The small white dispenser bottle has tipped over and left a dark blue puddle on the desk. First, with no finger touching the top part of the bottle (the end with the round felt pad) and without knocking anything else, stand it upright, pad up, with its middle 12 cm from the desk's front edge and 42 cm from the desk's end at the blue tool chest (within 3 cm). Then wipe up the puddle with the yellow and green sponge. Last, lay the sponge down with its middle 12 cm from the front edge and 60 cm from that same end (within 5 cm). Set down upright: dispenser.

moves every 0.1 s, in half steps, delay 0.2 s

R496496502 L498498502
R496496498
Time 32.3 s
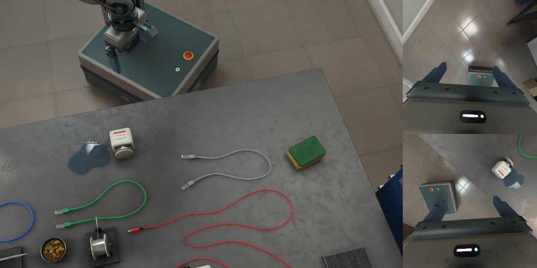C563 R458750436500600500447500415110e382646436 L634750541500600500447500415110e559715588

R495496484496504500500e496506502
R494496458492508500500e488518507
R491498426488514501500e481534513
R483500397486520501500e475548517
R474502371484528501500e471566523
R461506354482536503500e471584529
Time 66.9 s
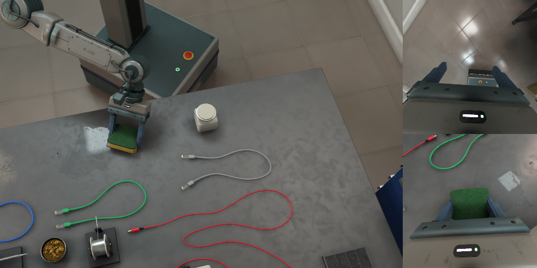C563 R449806400481574436404500529074e380748474 L634781541500600500447500415110e559746588

hold
hold
hold
hold
hold
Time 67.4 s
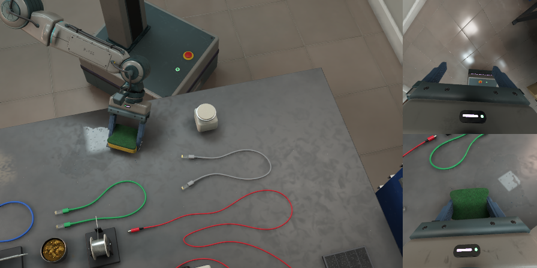C563 R449806400481574436404500529074e380748474 L634781541500600500447500415110e559746588

hold
hold
hold
hold
hold
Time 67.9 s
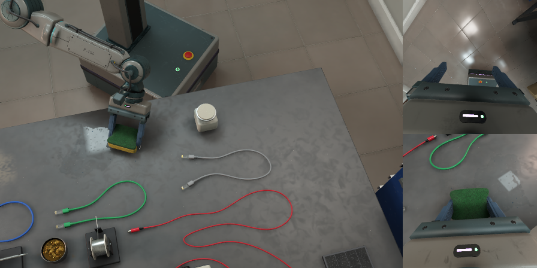C563 R449806400481574436404500529074e380748474 L634781541500600500447500415110e559746588

hold
hold
hold
hold
R500480502
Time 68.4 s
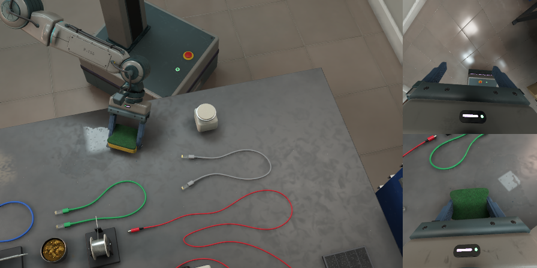C563 R449806400481574436404500529074e380748474 L634781541500600500447500415110e559746588

R508462504
R533452513
R561454525
R580478532
R582504532
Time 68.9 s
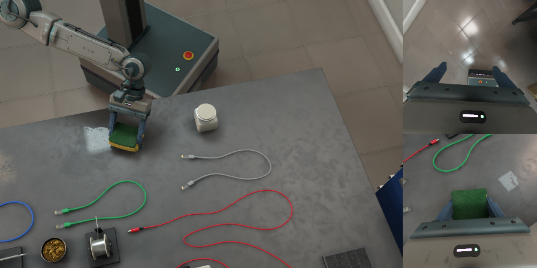C563 R452801401481574436404500529073e382749473 L634781541500600500447500415110e559746588

R559528525
R533536515
R512528507
hold
hold
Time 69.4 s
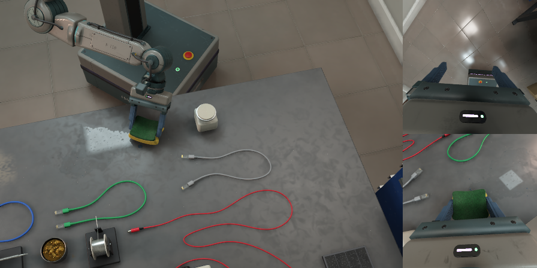C563 R465803406481574436404500529073e395761482 L634781541500600500447500415110e559746587

hold
hold
hold
hold
hold
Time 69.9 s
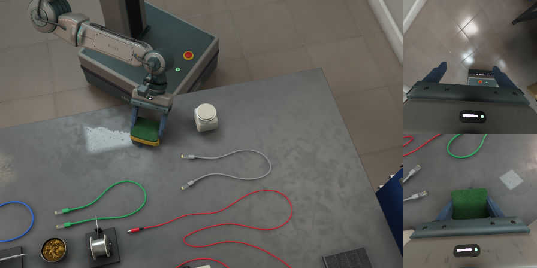C563 R465805406481574436404500529074e395761482 L634781541500600500447500415110e559746588

hold
hold
hold
hold
hold
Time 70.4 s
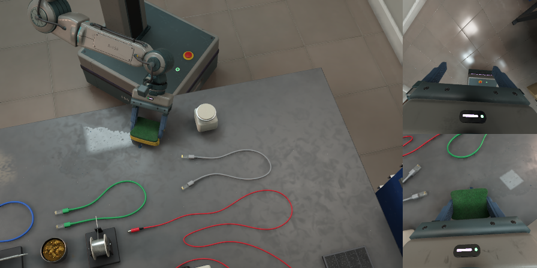C563 R465805406481574436404500529074e395761482 L634781541500600500447500415110e559746588

hold
hold
hold
hold
hold
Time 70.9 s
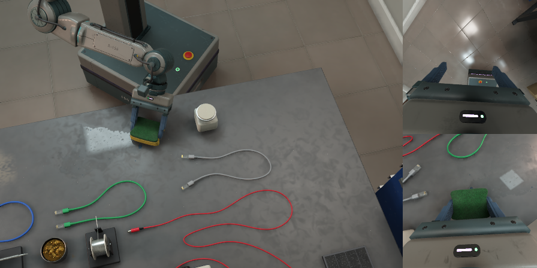C563 R465805406481574436404500529074e395761482 L634781541500600500447500415110e559746588

hold
hold
hold
hold
hold
